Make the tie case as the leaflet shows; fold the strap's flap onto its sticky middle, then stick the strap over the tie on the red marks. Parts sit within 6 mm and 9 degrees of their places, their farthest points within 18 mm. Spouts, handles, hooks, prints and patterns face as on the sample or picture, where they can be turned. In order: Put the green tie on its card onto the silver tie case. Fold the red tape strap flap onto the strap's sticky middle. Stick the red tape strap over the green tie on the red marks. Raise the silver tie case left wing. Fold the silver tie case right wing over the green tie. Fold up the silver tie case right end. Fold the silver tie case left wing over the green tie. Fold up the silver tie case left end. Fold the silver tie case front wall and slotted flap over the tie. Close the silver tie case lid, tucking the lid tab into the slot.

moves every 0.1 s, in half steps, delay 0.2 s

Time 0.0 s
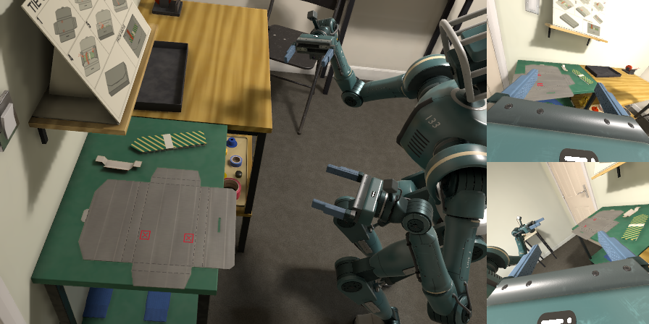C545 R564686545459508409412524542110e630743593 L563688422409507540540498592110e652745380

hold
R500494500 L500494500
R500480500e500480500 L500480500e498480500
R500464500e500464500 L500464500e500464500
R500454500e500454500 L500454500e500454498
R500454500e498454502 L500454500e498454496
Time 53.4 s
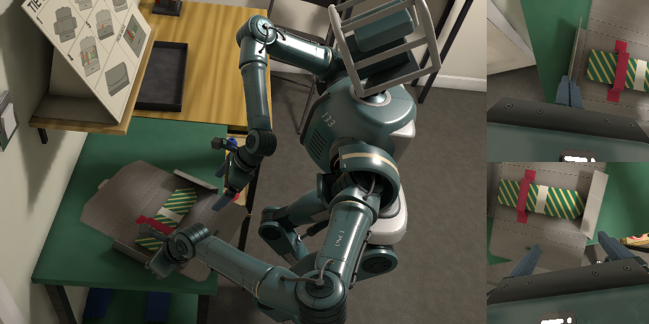C545 R504734450456590502502499600109e522650516 L465744399454585526548500588001e549675344

L472502518498524500500
L472502520498524500500
L472502522500524500500
L474502522500524500500
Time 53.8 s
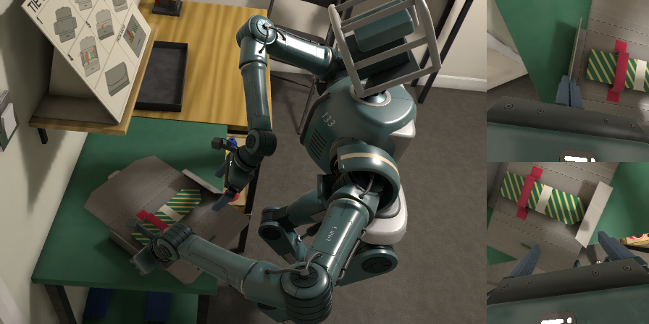C545 R504734450456590502502499600109e522650516 L459744403458585533563500578001e542675347

L474502522498524500500
L474502524498524500500
L474502526498524498500
L476502528498524498500
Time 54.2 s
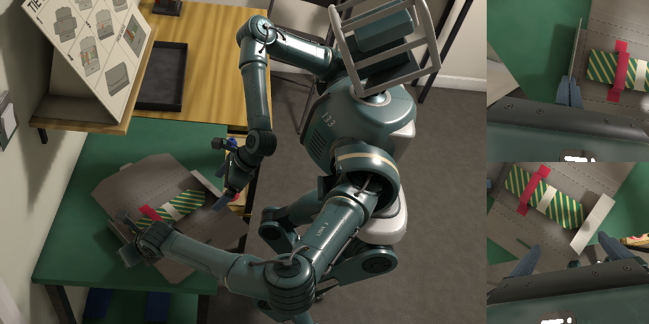C545 R504734450456590502502499600109e522650516 L453744408465584540575500566001e535676352

L476502530500524500500
L478504530500524500500
L478502530498524500500
L480502530498524500500
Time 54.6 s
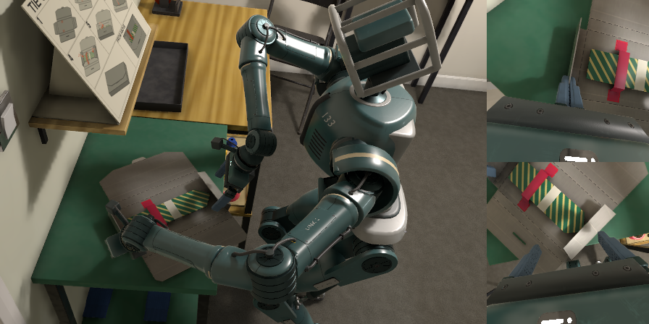C545 R504734450456590502502499600109e522650516 L448744414472584546586500552001e528678358

L480504532498524498500
L480504534498524498500
L482504536498524500500
L484504536498524500500
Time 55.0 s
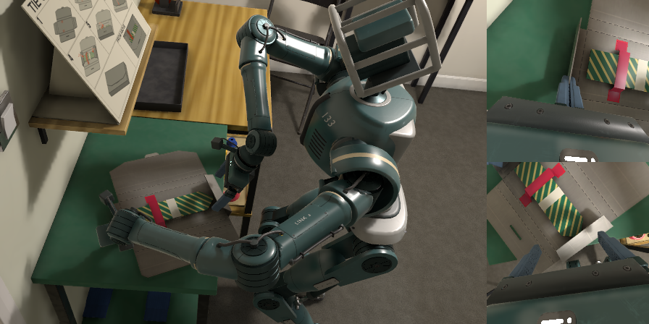C545 R504734450456590502502499600109e522650516 L444744420480584550593500538001e522680363

L486504536496524498500
L488504536496522498500
L488506538498524500500
L488506538498524500500
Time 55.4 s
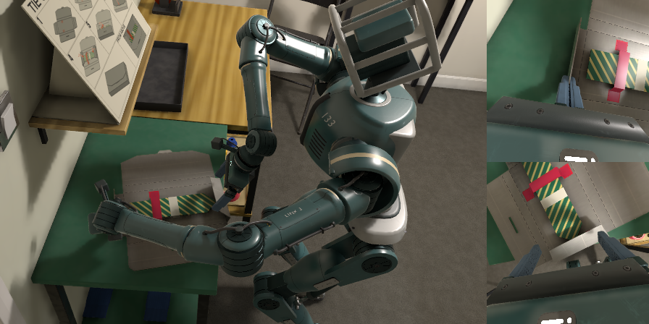C545 R504734450456590502502499600109e522650516 L440744428490584553598500519001e514683375

L488506534496522500500
L490506528496516500500
L496506518496512498500
L498506512496508498500
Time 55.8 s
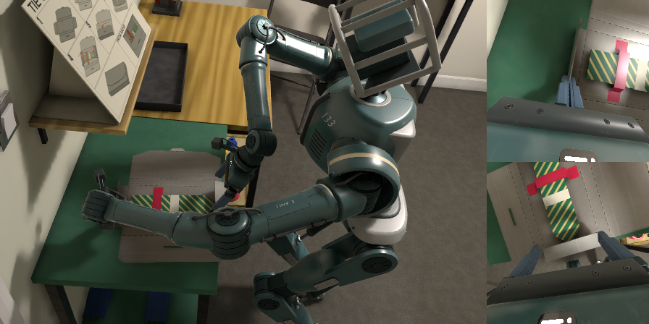C545 R504734450456590502502499600109e522650516 L438744435497584554600501505001e510685383

hold
hold
hold
hold
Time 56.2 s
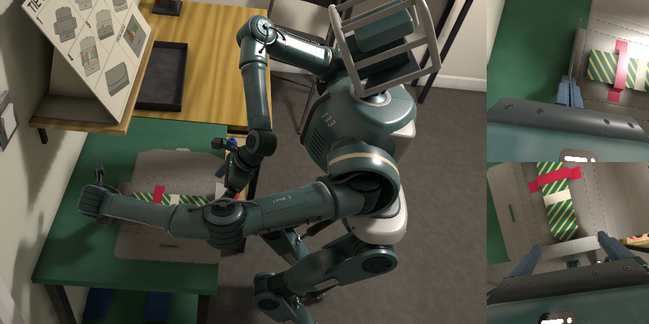C545 R504734450456590502501499600109e522650516 L437744438501584555600500499001e508686388

hold
hold
hold
R502498500
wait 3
L500500500500500500500
hold
hold
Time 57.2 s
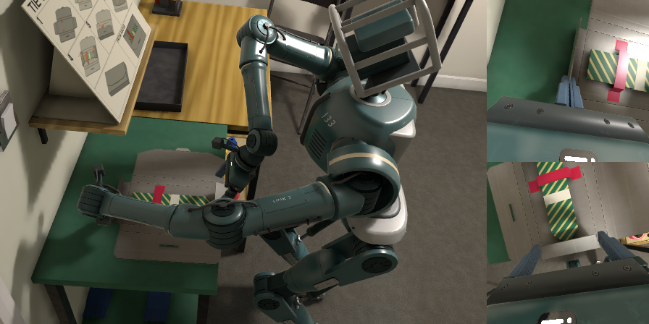C545 R504734450456590502502499600109e522650516 L437744438501584555600500499001e508686388

hold
R460512496500498498500 L500500500500500500510
R422528493 L500502500498500498521
R424546493 L500508496488498494500
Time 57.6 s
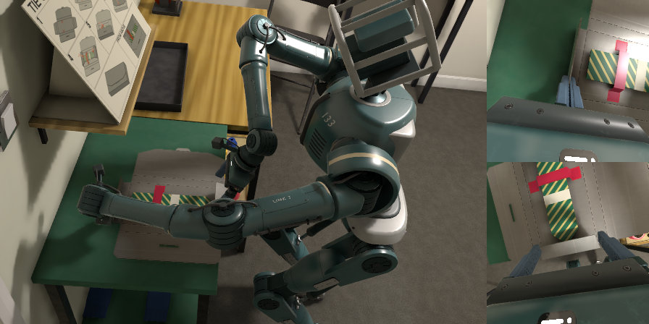C545 R502734449456590501501499600109e522651516 L437744438501584555600500499005e508686388

R452556494 L504510494482498490518
R474556498 L508512494488498486500
R486550500 L512516496496498482505
R494540500 L516514500500500486500
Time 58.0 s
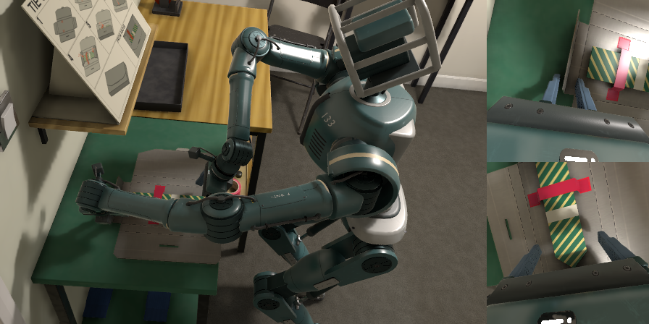C545 R490745448457590501501499600109e519660514 L438746437506588547600493500032e507686393

R500528498 L520510500500500492500
R500522500 L520512502500500494500
R500524500e496520500 L516512502
L514510500
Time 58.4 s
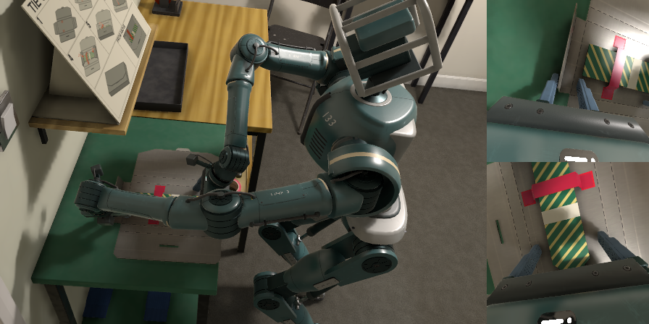C545 R489749448456590501501499600109e518663513 L440746437510587547599488501036e506686394

L514508500500502494503
L512502500
L514498500500502496507
L520494500
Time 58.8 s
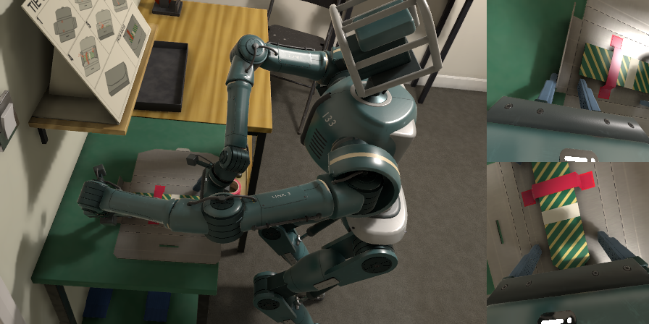C545 R489749448456590501501499600109e518664514 L442746437510587547599488501040e507686391

L522492500500502498509
L534496502
L538494502500500496503
L544502502
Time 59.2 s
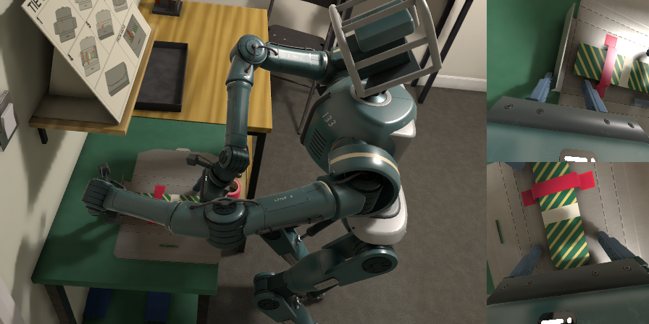C545 R489749448456590501501499600109e518664514 L444744437509588547599489501057e509684387

R498524500 L542510502
L526510500500502494500
L520508500
L524500500
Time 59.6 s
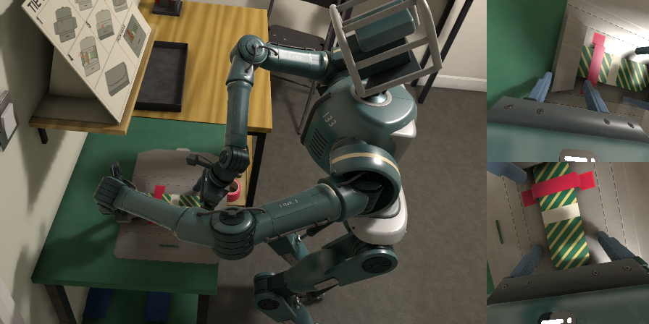C545 R489749448456590501501499600109e518664514 L452743437510588547599488501060e512682378

L528492500
L532492500
L528496502
L512498500
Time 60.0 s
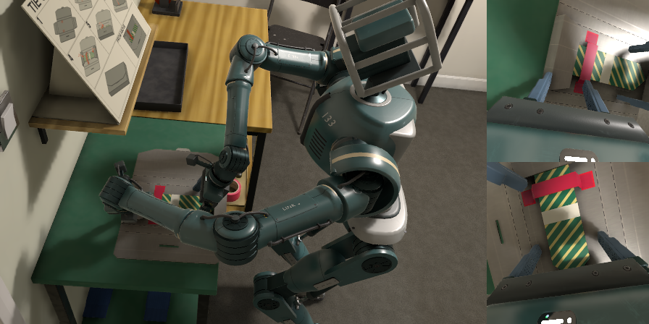C545 R489749448456590501501499600109e518664514 L457742437511588547599487501060e514680374

hold
hold
hold
hold
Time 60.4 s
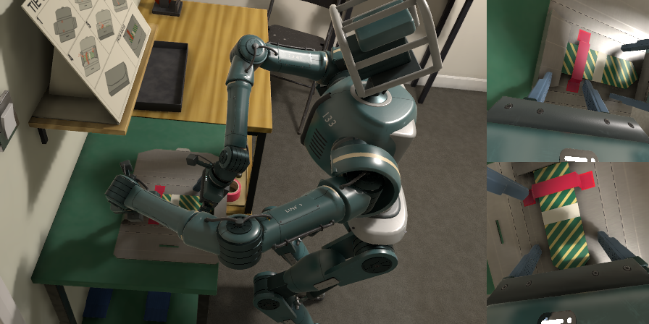C545 R489749448456590501501499600109e518664514 L459741437512588547599487501060e515680373

hold
hold
hold
L508484498500498498500
L516466492498494498500
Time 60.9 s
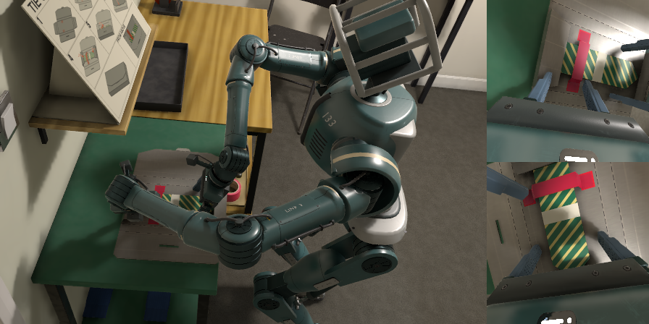C545 R489749448456590501501499600109e518664514 L458741437512588547599486501060e515680373

L520466478496484498500e528468464
L522478464492474496500
R498514502 L524486456488468494500
R498502504 L522492452486466494500
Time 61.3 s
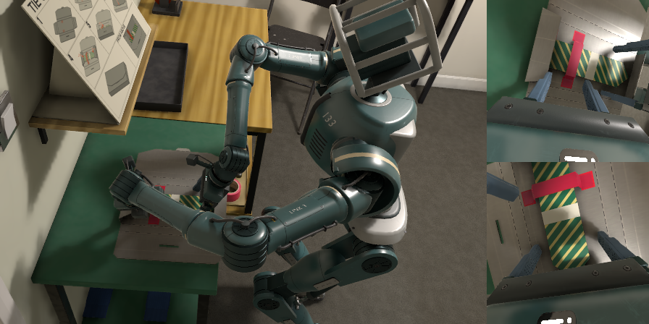C545 R489749448456590501501499600109e518664514 L462735434509589545599486509060e520674367

R496484508 L520496454486464494500
R496466516 L520498458488464494500
R494462530 L520504460488464494500
R490474548 L516508460486464494500
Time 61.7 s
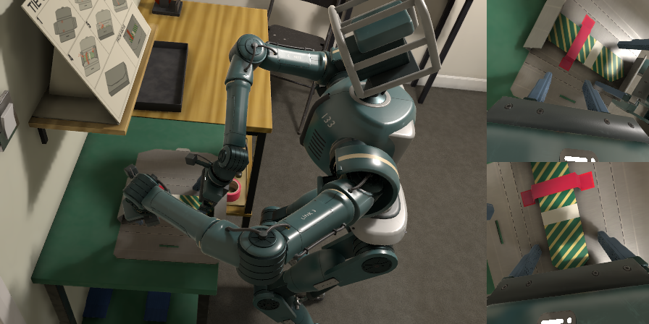C545 R489748449457590501501499600109e518663515 L466734425503592539593484532060e525671361

R486490566 L514510462486466494500
R487498576 L516510464486466494500
R487502580500500502500 L518510462486464494500
R487506576e506488562 L518508462486464494500e518488488
